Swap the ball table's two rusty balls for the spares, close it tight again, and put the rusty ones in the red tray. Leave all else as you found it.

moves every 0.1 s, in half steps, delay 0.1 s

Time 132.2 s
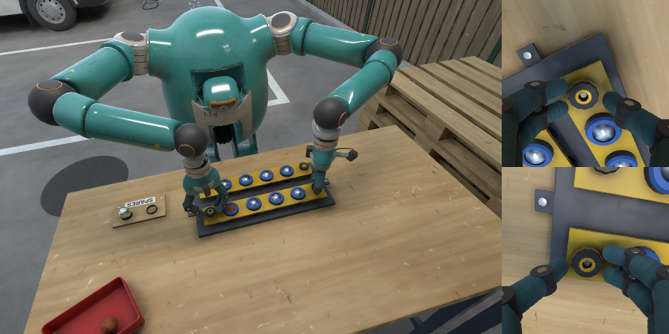C544 R467645363500600500594500535031t500475645i512524647m488524646e395570378 L541644380500600500466500406031t500525645i512476646m488476646e589580438

R502500502498620500500 L498500502500620500500
R500498502498622500500 L500498502500620500500
R500498502500622500500e502494500 L500498502500620500500
R502500502500620500500 L500500502500620500500
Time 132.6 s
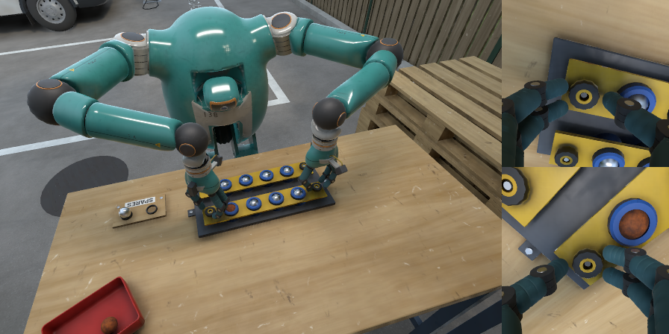C544 R467645363500600499585499448031t500475645i512524647m488524646e395570378 L541644380500600500405500468031t500525645i512476646m488476647e589580438

R504500501500620500500 L502502502500620500500e502492502
R504500501500620500500 L502500502500618500500
R502502500498620500500e504492501 L502500502500620500500
R502506500498620500500 L502506502502620500500
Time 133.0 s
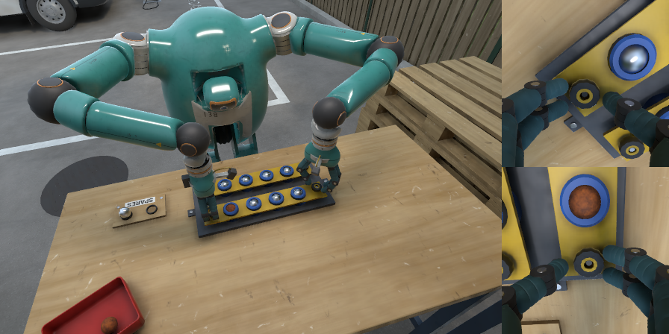C544 R467645363500600500512500401031t500475645i512524647m488524646e396569378 L541644381500600500416500554031t500525645i512476646m488476647e590579438

R502506498500618500500t500505500i500495500m500495500 L502508500502616500500t500496501i500504501m500506500
R500510498500612500500e504500499 L502508500500612500500
R500506498500586500500t500505500i500495500 L502506500500586500500t500496500i500504500
R502502502500542500500t500503499i500497499m500498499 L500502502500542500500t500497499m500503499
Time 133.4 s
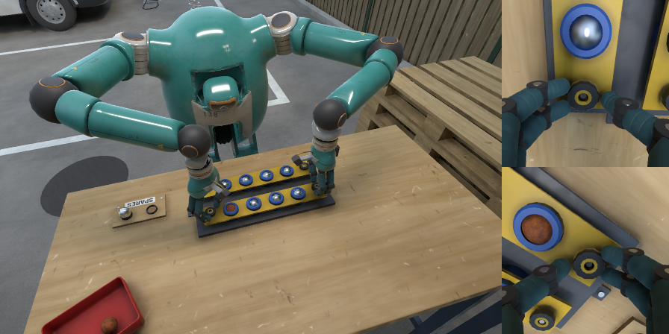C544 R467647363500600500432500427026t500479645i512522647m488521647e397568378 L541646381500600500486500599026t500522646i512478647m488480647e590579438

Rt500512495i500490496m500491497 Lt500491496i500508497m500507497
Rt500521490i500483493m500483493 Lt500485493i500512495m500512495
Rt500521490i500482493m500482493 L500500500t500483493i500515495m500514495
Rt500522490i500480493m500481493 L500500500500500500500t500481492i500517494m500516494
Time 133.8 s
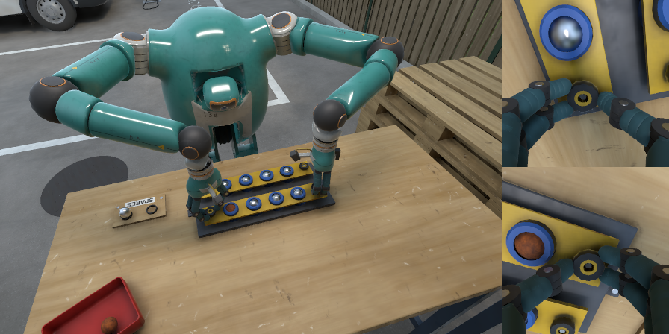C544 R468647363500600500420500441020t500482644i512520646m488519646e397568378 L541646381500600500505500600021t500519644i512480646m488482646e590580439

Rt500523489i500479492m500480493 Lt500478490i500519493m500518493
Li500518493
R500498502500474500500 L498498502500474500500t500479490m500517493
R500498502500426500500 L498498502500426500500i500517494
R498498502500392500500t500522490i500480493m500482493e496502501 L498498502500394500500
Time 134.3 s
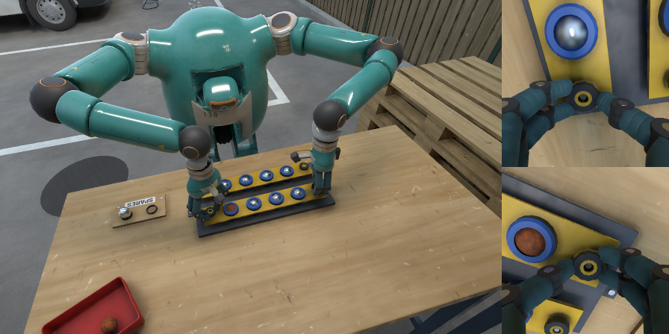C544 R468647363500600500429499429019t500483644i512519646m488519646e397568378 L541646381500600500490500600020t500518644i512481646m488483646e590580438

R498498502502382500500 L496498499500382500500t500480491i500516494m500516494
R498498502502380500500t500521491i500481493 L498498498500380500500
R498498502502380498500e496500499 L498498498500380500500e500496498
R498498502502380498500t500520491i500482493m500483493 L498498498498382500500
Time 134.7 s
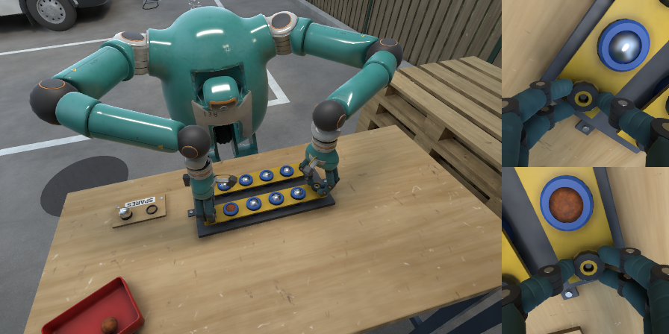C544 R467647363500600500509500400019t500483644i512519646m488519646e396570378 L541646381500600500417500557020t500518644i512481646m488483646e589581438

R500498500500382500500t500519492i500483494m500484494 L501498496498382500500
R500498500500382500500t500518492 L501498496500380500500
R500500500502380500500i500484494m500485494e500500500 L503498496500380500500
R500500500502380500500t500517493m500485495 L503498495498380500500
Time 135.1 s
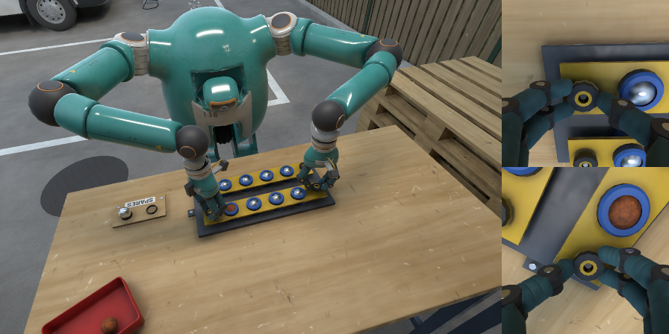C544 R467647363500600500583499444020t500482645i512519646m488519646e395570378 L540646381500600500404500472020t500518644i512481646m488483646e589581438

R500498500500380500500i500485495m500486495 L505498497498380500500
R502498500500380500500 L505498497500380500500
R502500500502380500500t500517493e504500501 L507498497500382500500e500496500
R502500500502380500500i500486495m500487495 L507498497500380498500
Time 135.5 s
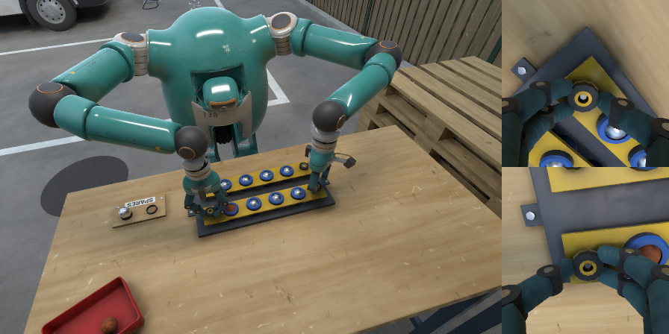C544 R467647362501600500596499529020t500482645i512519646m488519646e394571378 L540646380500600500461500408020t500518644i512481646m488483646e589582438

R502498500500380500500 L506498499500380498500
R502500500500380500500t500516493i500487495e504500499 L508498500498380500500
R504500503500380502500m500488496 L508498502498380500500
R504498503500382502500 L507498504500380500500
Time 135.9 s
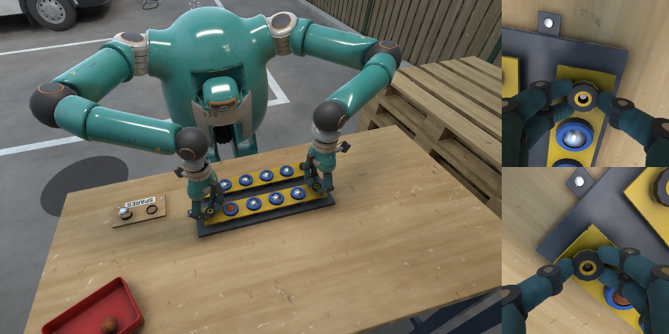C544 R467647362500600500537500593020t500482645i512519646m488518646e395571378 L541646380500600500547500412020t500518644i512481646m488483646e589582438

R502498502502382500500 L505498503500382498500
R502500502502380500500t500518492i500486495m500488495e502500500 L505498503500380498500e502496502
R504500503500380500500 L505498505500380500500
R504498503500380500500t500509497i500493498m500493498 L503498505500380500500t500490496i500508497m500508497
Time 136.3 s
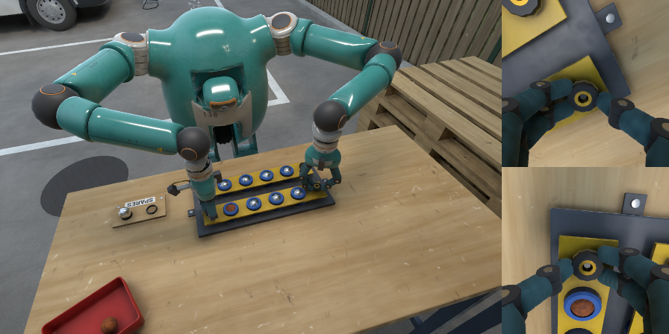C544 R467647362500600500451500587020t500481645i512519646m488518646e396572378 L541646380500600500598500481020t500518644i512481646m488483646e589582438

R501498504500380500500t500499500i500499500m500500501 L503498505500380500500t500501500i500501500m500501500
R501498504500408500500t500498500i500501500m500501500e500498500 L501498504500408500500t500501500i500499500m500499500
R502500502500456500500t500497500i500502500m500503500 L501498504500456500500t500502500i500497500m500498500
R502500500500488500500t500497500i500503500m500503500 L502500502t500502500m500498500
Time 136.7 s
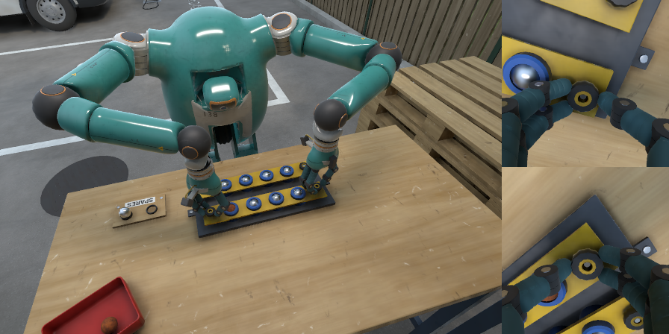C544 R468647363500600500405500532024t500479645i512521647m488519646e396573378 L542646381500600500586500552024t500520645i512479646m488480647e590583439

R500500500t500498500m500503500
Ri500501499m500501500 Li500499500m500500499
R498498500500526500500 L500498500500526498500m500500499
R498494498500574500500t500499500m500501500 L500494500502572498500
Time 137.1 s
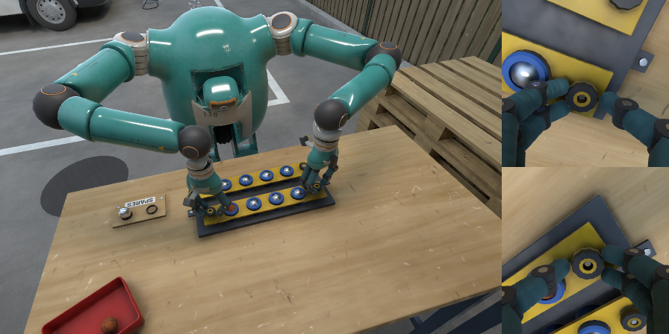C544 R468647363500600500405500532028t500477645i512523646m488522646e396572378 L542646381500600500586500551027t500522645i512477646m488478646e590583439

R498492498500606500500i500501500e498492500 L500492498502606500500
R498492498500616500500t500499500e498488500 L500492498500616500500i500501500
R498494498500618500500t500499500m500501500e498492502 L500494498500616500500
R498496500498618500500 L500496498500618500500
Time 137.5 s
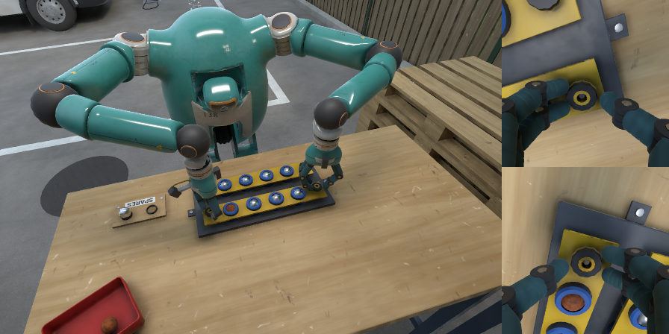C544 R467645362500600500454500589030t500476645i512523646m488523646e396571377 L542644380500600500597500478027t500522645i512477646m488478646e590582438

R498498500498618500500 L498500498500618500500
R498502500500618500500e498496500 L498504500500618500500t500501500i500499500m500499500
R498500500500618500500 L498500498500618500500t500502500
R498498502500618500500 L498498500500618500500t500502501m500498501
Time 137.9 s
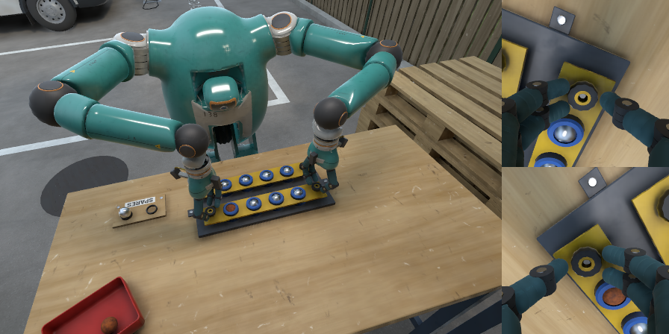C544 R467645362500600500540500592031t500475645i512523646m488523646e395571378 L542644380500600500545500411028t500522645i512477646m488478646e589582438

R498498502500618500500e500492502 L498498500500618500500t500502501e498490498
R498500502500618500500 L498500502500616500500
R500500502498618500500 L498500500500616500500i500499500
R499502504500618500500 L498502502500618500500
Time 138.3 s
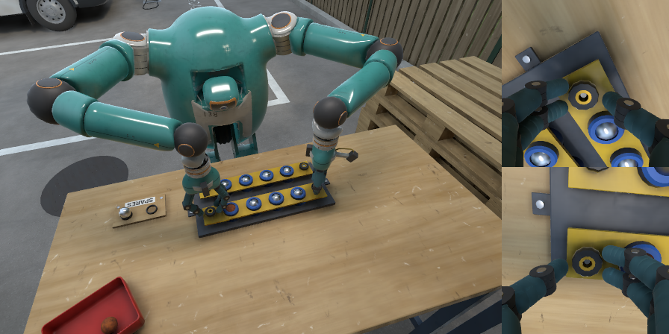C544 R467645363500600500596500528031t500475645i512523646m488523646e395569378 L541644380500600499460499408031t500525645i512477646m488476647e589580438

R500500502500618500500e502492500 L498500502500618500500
R502500502500618500500 L500498502500618500500
R502500502500618500500 L500498502500616500500
R502500502500618500500e504494499 L500500502500616500500
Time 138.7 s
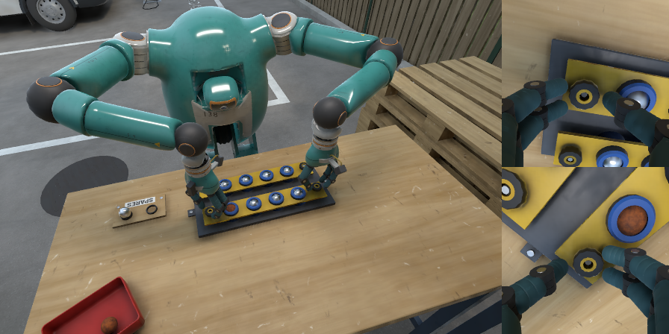C544 R467645363500600500583500444031t500475645i512523646m488523646e395568378 L541644380500600500404499473032t500525646i512476646m488476647e589580438

R502500500498618500500 L500502502500618500500
R502504500498618500500 L502506502500618500500
R502508500500602500500t500504500i500496500m500495500 L502508502500602500500t500495500i500504500m500505500
R502508500500574500500e506498499 L502508502500574500500
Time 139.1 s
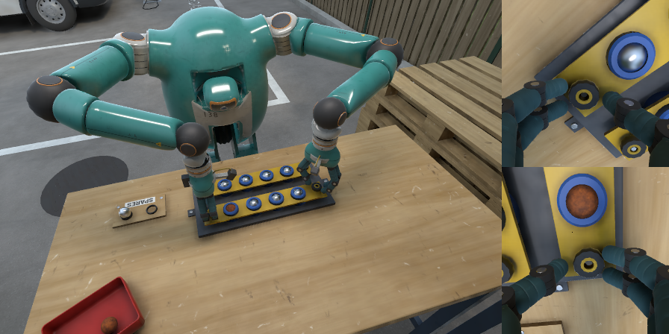C544 R467646363500600500510500401031t500475645i512523646m488523646e395568378 L541645381499600500416500555032t500525646i512476646m488476647e590580438

R500506498500544500500t500504500 L500506500500544500500t500495500i500504500m500506500
R500502500500518500500i500499500m500498499 L500502500500518500500i500504500
R500502502t500513495i500491497m500489496 Lt500489496i500507498m500508497
Rt500525488i500481493m500479492 Lt500479491i500515495m500515494
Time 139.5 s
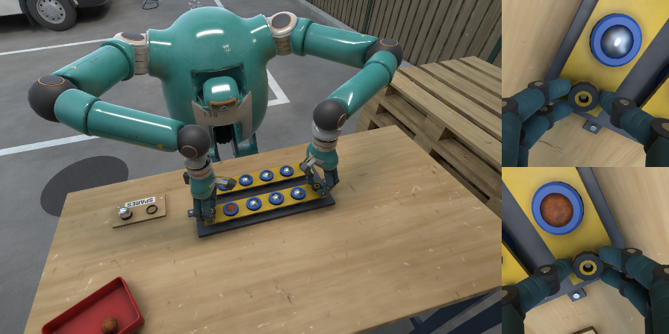C544 R467646363500600500483500402024t500479645i512520646m488521647e396568378 L541646381500600500435500576024t500521646i512479647m488481647e590581439

Rt500531482i500475489m500473488 L500500500500500500500t500476489i500518493m500517493
R500500500500476500500t500528485i500477490m500475489 L500500498500476500500t500481491i500515494m500514494e498492498
R498500500500432500500t500528485i500476490m500474489 L498498498500432500500t500481492i500516494m500514495
R498500500500400500500 L498498498500400500500i500515495
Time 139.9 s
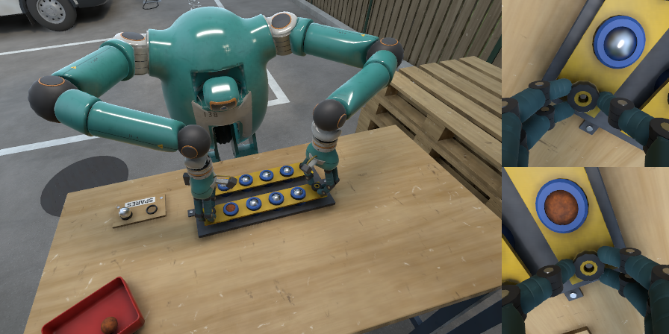C544 R467647363500600500497500400019t500483644i512519645m488519646e396568378 L541646381500600500425499566020t500519645i512480646m488483646e590580438

R498498500502390500500e498502500 L499498496500390500500
R498498500502388500500m500475490 L501498496500388500500m500513495
R500500500502388500500 L501498496498388500500
R500500500500388500500e500500500 L503498496498388498500
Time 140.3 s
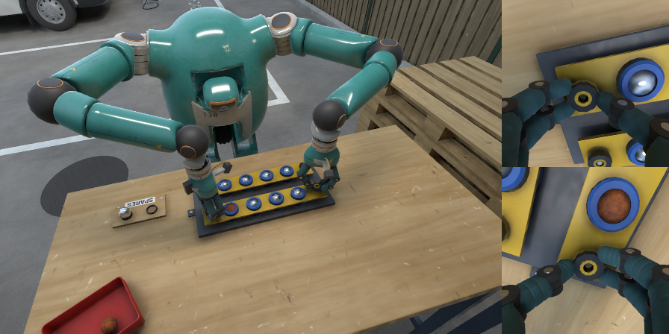C544 R467647363500600500570500429019t500483644i512519645m488519646e395569378 L540646381499600500400499491020t500519645i512480646m488483646e589581438

R500500498500388500500t500527486i500477490 L503498496500388500500
R500500498502388500500 L505498495500388500500
R502500498502388502500i500478491m500476491 L505498497500388500500
R502500500500388502500t500526487e504500501 L507498497500390498500t500482493m500512496e500496500
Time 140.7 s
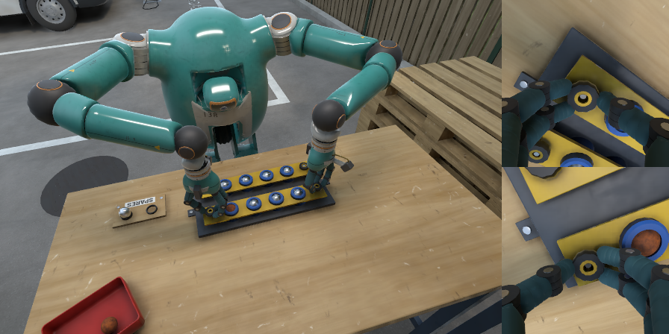C544 R466647363501600500600499505019t500482644i512518645m488519646e395570378 L540646380500600500440500420020t500519645i512480646m488483646e589582438

R502500500500390500500 L507500497500390498500
R502500500502388500500m500477490 L506498499500388500500
R502500500502388500500t500526488i500480492m500478491e504502499 L508498502498388500500t500483493
R502500500500388500500 L508500502500388498500i500514495
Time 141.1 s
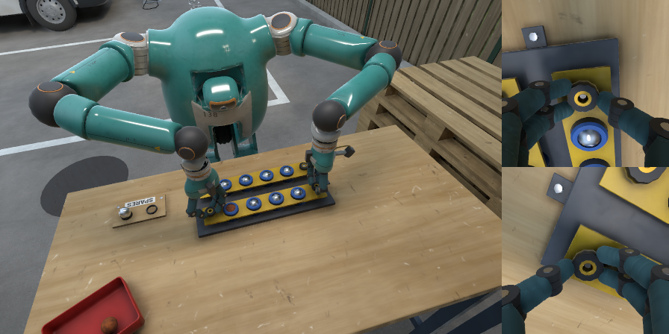C544 R467647362501600500564499577019t500482644i512518645m488519646e395571378 L541646380500600500518500402020t500519645i512480646m488482646e589582438

R502500500500388500500t500524488i500481492m500480491 L507500504500388498500t500484493m500512496
R502500500500388502500t500524489i500481493m500480492 L505500503500388500500
R504500503500388502500t500523489i500482493m500481492e504498499 L505500505500388500500
R504498503500388500500 L505498505500388500500e502496502
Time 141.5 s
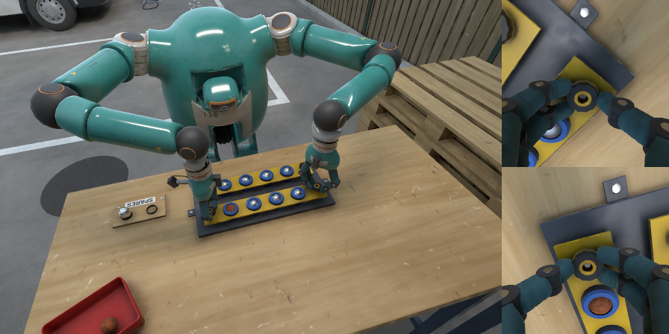C544 R467646362500600500486500599020t500482644i512518645m488518646e395572378 L541646380500600500585500447020t500519645i512480646m488482646e589583438

R502496502500388500500 L503496505500390500500
R502494502500390500500 L503492505500390500500
R502494502502390500500 L501494504502388500500
R502494502502414500500e500496500 L501496504502414500500
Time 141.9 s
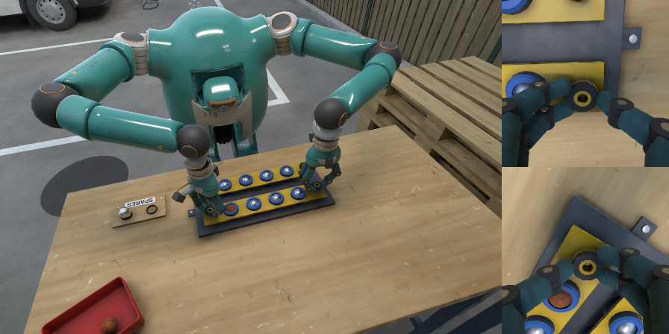C544 R468646362500600500418500557020t500482644i512518645m488518646e396572378 L542645380500600500596500527020t500518645i512480646m488482646e590583439

R502496500500456500500 L501498504500458500500
hold
R500500500
hold
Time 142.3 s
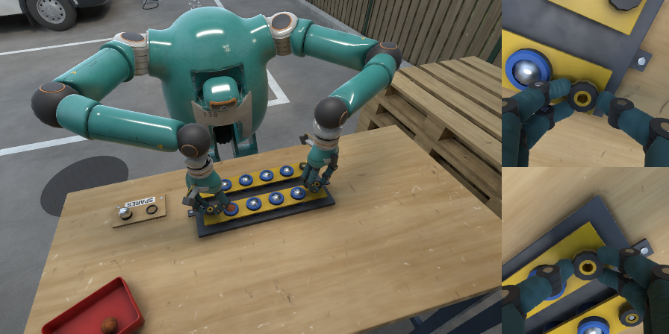C544 R468645363500600500405500530020t500482644i512518645m488518646e396571378 L542644381500600500584500554020t500518645i512480646m488482646e590583439

R500492502 L500492502
R497476504 L501476504
R491470514500510500500 L501470516500514500500
R479478532500524500500 L503478533500540500500
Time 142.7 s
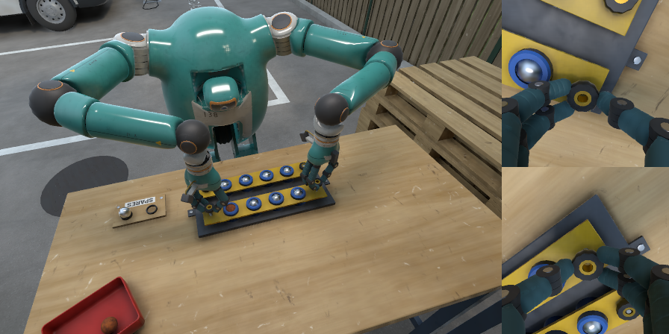C544 R467642363500600500405500531020t500482644i512518645m488518646e395570378 L542641382500600500585500552020t500518645i512480646m488483646e590582439

R462492553500542500500 L505490554502566500500
R446498574500558500500 L507498575502588500500
R436502589500566500500e434484521 L506502587500600500500
R433504594500570500500e435482525 L505502591500604500500
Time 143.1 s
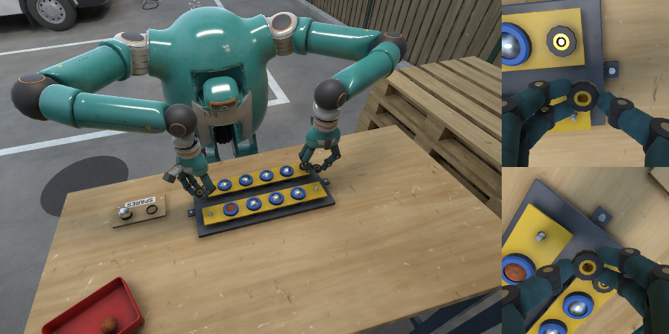C544 R458640376500600500421500561020t500482644i512518645m488518646e386567380 L543640395500600500600500501020t500518645i512480646m488483646e595579447

R434504592500570500500e439488526 L508502590502604500500
R436506591500570500500e446494525 L508502590502604500500
R445514576502560500500e455502521 L508506588502602500500
R462526553502542500500e473512513 L507506581500600500500
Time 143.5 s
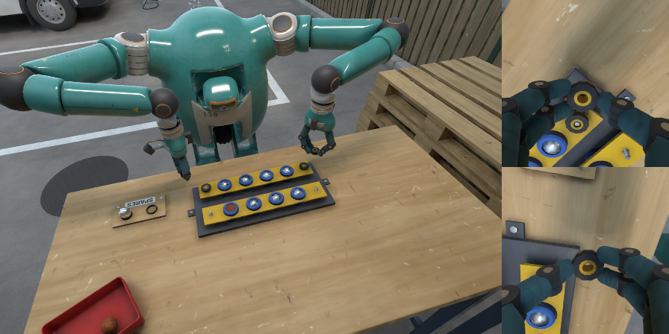C544 R444641396501600499461501592020t500482644i512518645m488518646e373565386 L545640414500600500572500430020t500518645i512480646m488483646e601575461

R479540532502524500500 L506514567500584500500
R491550514502510502500 L504526548502558500500
R497550504 L502538527502530500500
R500544500500500500500 L499546512502512500500
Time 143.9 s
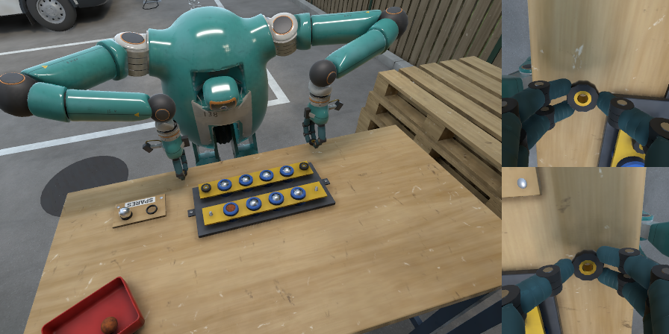C544 R440650403500600500476499597020t500482644i512518645m488518646e369569387 L546644427500600500526500403020t500518645i512480646m488483646e604571473

R500532498t500512496i500491497m500490497 L499548504
R500516500t500501500i500499500m500499500 L500546500e502518492
R500506500t500499500i500501500m500501500 L500534500t500492497i500508498m500506498e501512494
Rt500498500i500503500m500502500 L500516500t500501500i500501500m500501500
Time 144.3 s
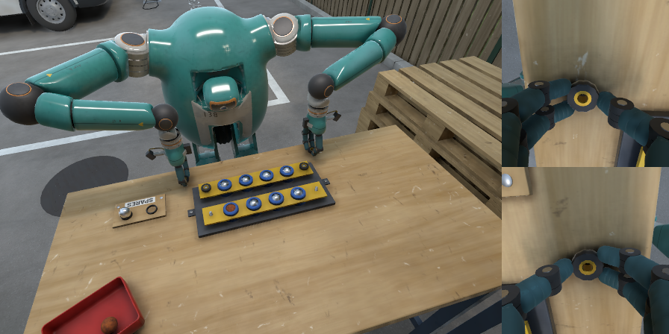C544 R440656402500600500476500597022t500480645i512519646m488520647e370574386 L546655428500600500523500403020t500518645i512480646m488483646e604576473

Rt500497500i500503500m500503500 L500506500t500501500i500498500m500498500
Ri500503500 Lt500502500i500497500m500497500
Lt500503500i500496500m500496500
Rt500498500m500502500 Li500496500m500496500
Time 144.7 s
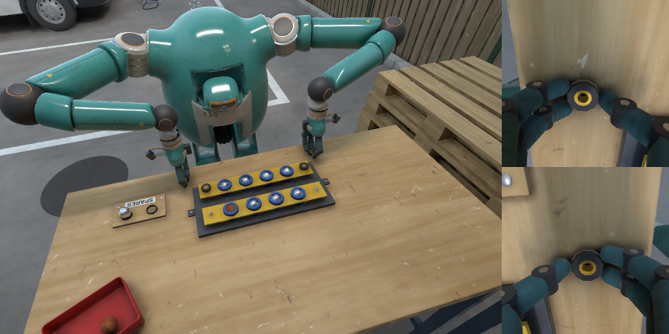C544 R440656402500600500476500597028t500477645i512522646m488523647e370574386 L546656428500600500524500403026t500521645i512477646m488480646e604577472

Rt500498500i500502500 Lt500503500i500498500m500496500
R500496500t500498500i500502501 L500496500t500503500i500500499m500497500
R500482500m500501500 L500478500i500501500
R502468500 L500456498
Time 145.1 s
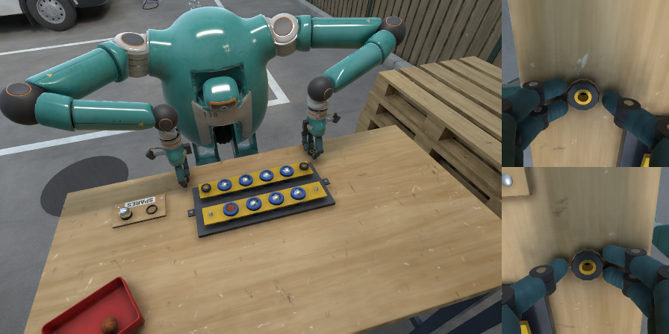C544 R440656402500600500476500597032t500475645i512524646m488524647e370574386 L546655428500600500524500403032t500525645i512475646m488476647e604577472

R502462500t500499500 L495438495
R502464500 L489430485t500505500i500496500m500495500
R500478500 L473448462t500513500i500487500m500487500
L456472436t500517500i500483500m500483500
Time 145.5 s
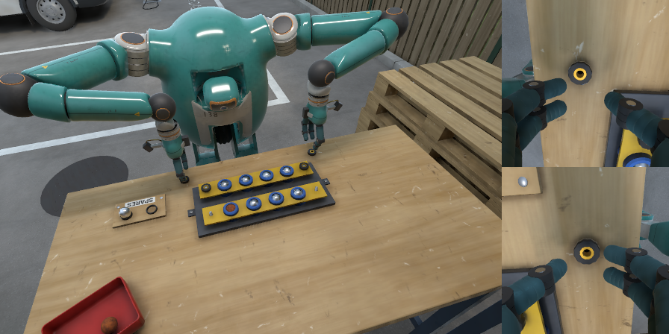C544 R440648403500600500476500597034t500474645i512525647m488525647e370569387 L545642426500600500524500403038t500528645i512474646m488473647e604571472

L438490414t500513500
L429498401e451536375
L427502399
L427500399
